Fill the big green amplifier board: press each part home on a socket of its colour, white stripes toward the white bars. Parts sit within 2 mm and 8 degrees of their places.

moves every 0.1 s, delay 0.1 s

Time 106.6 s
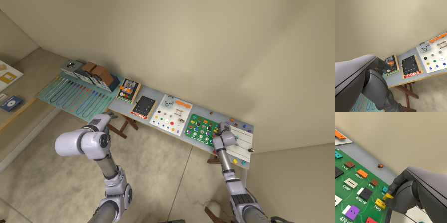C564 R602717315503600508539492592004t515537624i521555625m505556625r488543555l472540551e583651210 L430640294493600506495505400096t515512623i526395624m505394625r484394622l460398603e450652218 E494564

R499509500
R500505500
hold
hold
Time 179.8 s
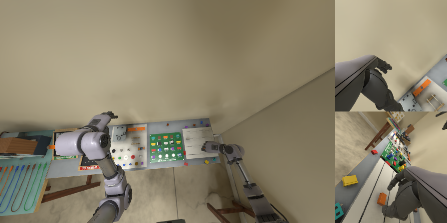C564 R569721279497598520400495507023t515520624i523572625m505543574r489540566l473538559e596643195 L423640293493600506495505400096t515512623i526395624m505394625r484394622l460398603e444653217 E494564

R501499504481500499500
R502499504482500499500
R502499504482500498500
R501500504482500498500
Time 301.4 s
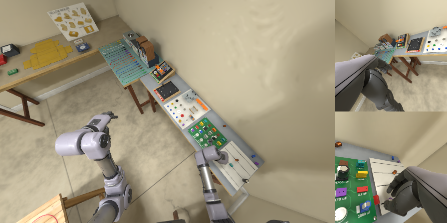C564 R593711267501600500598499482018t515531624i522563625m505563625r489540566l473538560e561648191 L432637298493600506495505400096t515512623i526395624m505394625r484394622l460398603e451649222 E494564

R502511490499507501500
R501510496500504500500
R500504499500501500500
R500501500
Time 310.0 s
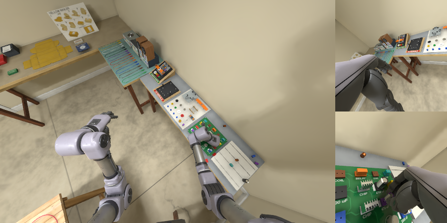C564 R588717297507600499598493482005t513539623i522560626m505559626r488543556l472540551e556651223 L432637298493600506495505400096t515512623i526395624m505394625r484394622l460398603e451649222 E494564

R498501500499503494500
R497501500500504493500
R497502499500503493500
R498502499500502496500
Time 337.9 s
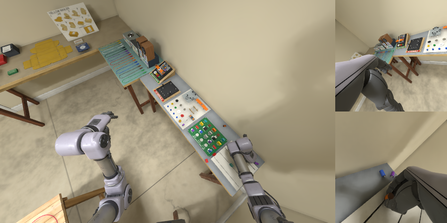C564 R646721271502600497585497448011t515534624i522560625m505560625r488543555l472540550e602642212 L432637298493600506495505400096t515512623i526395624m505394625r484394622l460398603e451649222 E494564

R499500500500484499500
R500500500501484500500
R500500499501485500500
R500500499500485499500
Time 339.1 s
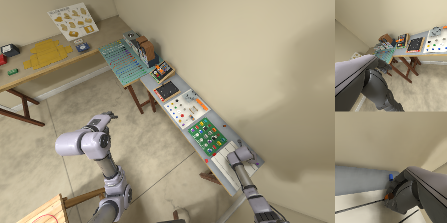C564 R646721271504600499599496488011t515534624i522560625m505560625r488543555l472540550e603640200 L432637298493600506495505400096t515512623i526395624m505394625r484394622l460398603e451649222 E494564

R500500500499497502500
R501501500
R500503500
R500503500
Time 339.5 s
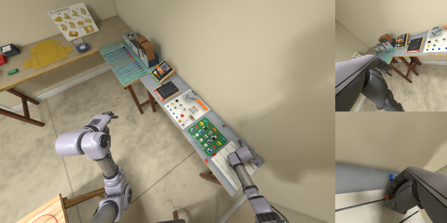C564 R646721270503600499600497491011t515535624i522560625m505560625r488543555l472540550e604640200 L432637298493600506495505400096t515512623i526395624m505394625r484394622l460398603e451649222 E494564

R500502500
hold
hold
hold
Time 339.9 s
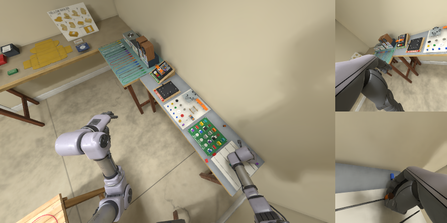C564 R646722270503600499600497491011t515535624i522561625m505560625r488543555l472540550e603640200 L432637298493600506495505400096t515512623i526395624m505394625r484394622l460398603e451649222 E494564

R500501500
R500502500
hold
hold
R500493500t502512497i500493498m500494497
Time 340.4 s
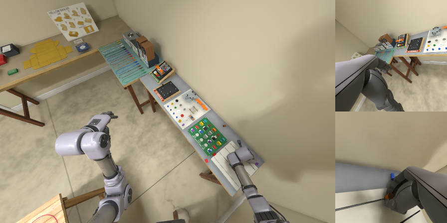C564 R646722270503600499600497491011t515535624i522561625m505560625r488543555l472540550e603640200 L432637298493600506495505400096t515512623i526395624m505394625r484394622l460398603e451649222 E494564

R499486501t502515495i499492497m500492496
R497482503
R493483507i499491497
R486487516
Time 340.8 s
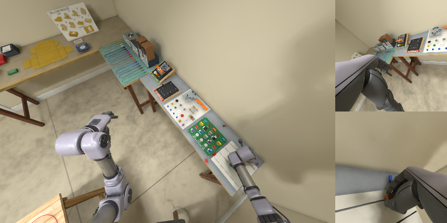C564 R645716271503600499600497491010t515535624i522560625m505559625r488543555l472540550e605639199 L432637298493600506495505400096t515512623i526395624m505394625r484394622l460398603e451649222 E494564

R479491523
R472494530
R468496535
R465498538
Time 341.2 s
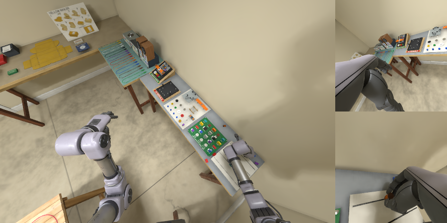C564 R636713280503600499600497491010t515535624i522560625m505559625r488543555l472540550e599643205 L432637298493600506495505400096t515512623i526395624m505394625r484394622l460398603e452649222 E494564

R464499538
R464500538
R466501537
R471502531
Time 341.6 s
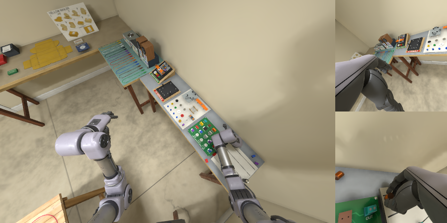C564 R619712299503600499600497491010t515535624i522560625m505559625r488543555l472540550e580649224 L432637298493600506495506400096t515512623i526395624m505394625r484394622l460398603e452649222 E494564

R475503527
R482505520
R487507513
R494510506
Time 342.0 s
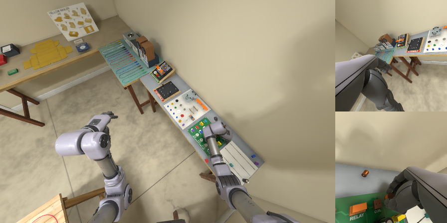C564 R610714309503600498600497491010t515535624i522560625m505559625r488543555l472540550e573649232 L432637298493600506495506400096t515512623i526395624m505394625r484394622l460398603e452649222 E494564

R498511502
R500507500
hold
hold
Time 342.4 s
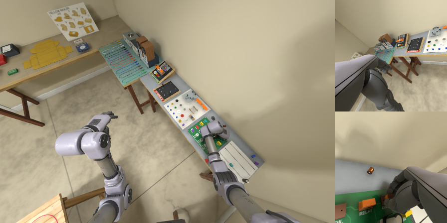C564 R608718311503600499600497491010t515535624i522560625m505559625r488543555l472540550e571648235 L432637298493600506495505400096t515512623i526395624m505394625r484394622l460398603e451649222 E494564

hold
R500502500501502498500t503528487i499485494m500487493r500499501l500499501
R499503500501504496500t506544474i498476489m500479488r500499502
R498503500t508548468i498473486m500475485r500500501
R499503500500501499500t509548468i498472486m500474484
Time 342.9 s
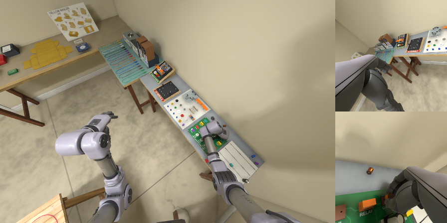C564 R608718311506600499599494488008t514537624i522560625m505559625r488542557l472540551e569648236 L432637298493600506495505400096t515512623i526395624m505394625r484394622l460398603e451649222 E494564

R500504499r500501499l500501500
R500504499m500473483
R499506498
R499507497
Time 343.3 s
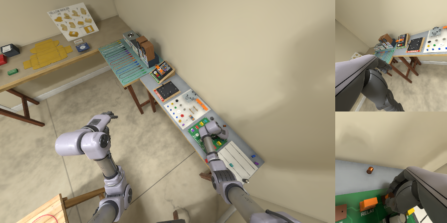C564 R608720311507600500599493487008t514537623i522560625m505560625r488543556l472540551e569648237 L432637298493600506495505400096t515512623i526395624m505394625r484394622l460398603e451649222 E494564

R499508497
R499511496
R498514495t510548466i498473487m500474484
R498516494
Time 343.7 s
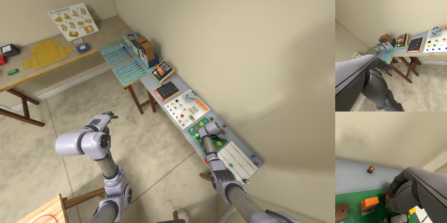C564 R608721311507600500599493487008t514537623i522560625m505559625r488543556l472540551e569648237 L432637298493600506495506400096t515512623i526395624m505394625r484394622l460398603e451649222 E494564

R498516493
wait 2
R498512494
R499509495
R500506496
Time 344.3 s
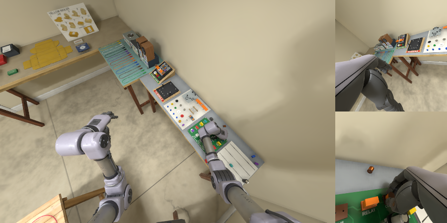C564 R607721311508600500599492487008t513537623i522560625m505560625r488543556l472540551e568648237 L432637298493600506495506400096t515512623i526395624m505394625r484394622l460398603e451649222 E494564

R500503498
R500500499
R501497499
R501497500
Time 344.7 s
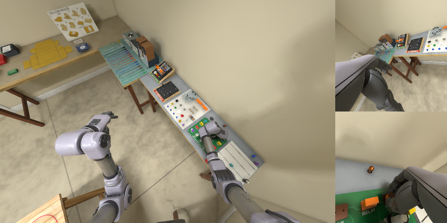C564 R607720311507600499599493487008t513538623i522560625m505560625r488543556l472540551e569648237 L432637298493600506495505400096t515512623i526395624m505394625r484394622l460398603e451649222 E494564

R501497500
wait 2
Rt504528487i499485494m500486493
Rt500501500i500499500m500499500
Rt500499500i500501500m500501500
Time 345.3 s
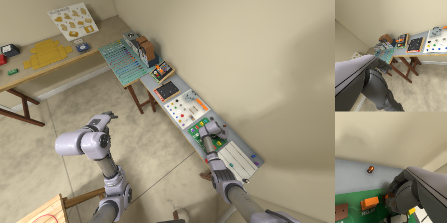C564 R608720311506600499599494487010t513536624i522561625m505561625r488543556l472540551e569648237 L432637298493600506495505400096t515512623i526395624m505394625r484394622l460398603e451649222 E494564

hold
Rt500501499i500500499m500501499
Rt500501499i500501499
Rt500497499i500505500m500505500
Rt501492500i501508500m500507500r500498504l500498504
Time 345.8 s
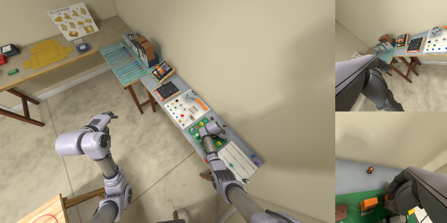C564 R608720311506600499599493487014t513534623i522563625m505563625r488543556l472540551e569648237 L432637298493600506495505400096t515512623i526395624m505394625r484394622l460398603e451649222 E494564

Rt502492501i500505501m500505501r500499505l501497506
Rt501495501i500501500m500501500r500499505l501498506
R500497500t501499501i500498500m500498500r500499505l500499504
R500490500i500498500r500499504
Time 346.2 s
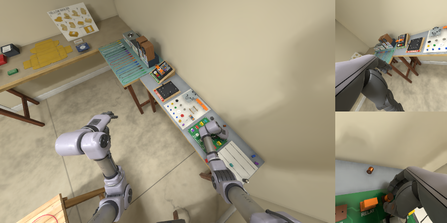C564 R608719311506600499599493487028t515526624i522569625m505568625r488542561l473538557e569648237 L432637298493600506495505400096t515512623i526395624m505394625r484394622l460398603e451649222 E494564

R500483498500499500500m500499500r500499504
R501479495500497500500i500499500l500500501
R503480489500494501500
R505484482500490501500
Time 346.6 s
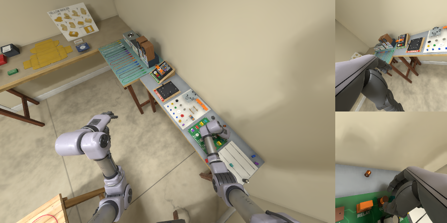C564 R608713310506600500599494489026t515527624i522567625m505567625r489540566l473537559e570649233 L432637298493600506495505400096t515512623i526395624m505394625r484394622l460398603e451649222 E494564

R508488472499488501500
R510491463499487501500
R511494457500486501500
R512497453500485501500
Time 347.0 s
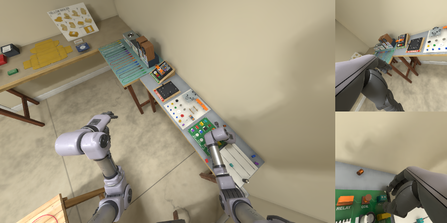C564 R611707298505600500600495506025t515527624i522567625m505567625r489540566l473537559e577650215 L432637298493600506495505400096t515512623i526395624m505394625r484394622l460398603e451649222 E494564

R513499451500485501500
R513500452500486502500
R512502451499486502500
R512503454499485501500
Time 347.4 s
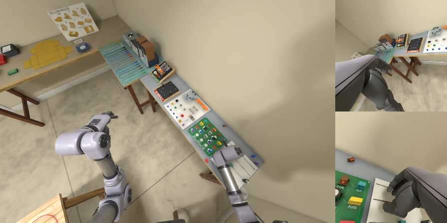C564 R617706274502600501595497531025t515527624i522567625m505567625r489540566l473537559e593640183 L432637298493600506495505400096t515512623i526395624m505394625r484394622l460398603e451649222 E494564

R511505458500486501500
R510508462500487502500
R507512472500488502500
R505515481500490501500
